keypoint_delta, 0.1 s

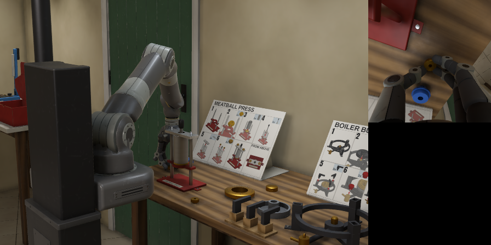R -50 623 2051, 0 100 0, -85 0 52, 13, tips 0 -19 174, 30 14 178, 0 18 177, -30 109 169. Base. Camera 654, 0 21 98, 100 0 0

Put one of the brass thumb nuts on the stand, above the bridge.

R501477499488500508510500494t500518492i500484493m500484494r500492505 B500500500
